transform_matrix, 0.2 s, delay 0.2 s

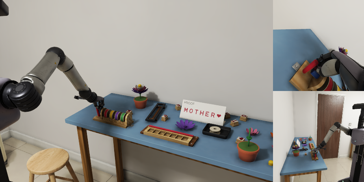R 617 -169 65, 17 1 -98, 97 -18 17, 0, tips 13 39 102, 20 47 104, 4 44 103, -8 37 47. Base. Camera -695 -956 740, 87 35 -35, 36 -93 -5
matrix: 0.178 0.969 0.173 0.617 0.983 -0.182 0.007 -0.169 0.039 0.169 -0.985 0.065; gripper: 0.000; thumb: 0.013 0.039 0.102; index: 0.020 0.047 0.104; middle: 0.004 0.044 0.103; ring: -0.008 0.037 0.047
base: 0.000 0.000 0.000

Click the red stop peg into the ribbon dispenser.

matrix: 0.177 0.969 0.174 0.616 0.983 -0.182 0.009 -0.168 0.040 0.169 -0.985 0.068; thumb: 0.014 0.043 0.101; index: 0.019 0.044 0.103; middle: 0.004 0.042 0.102
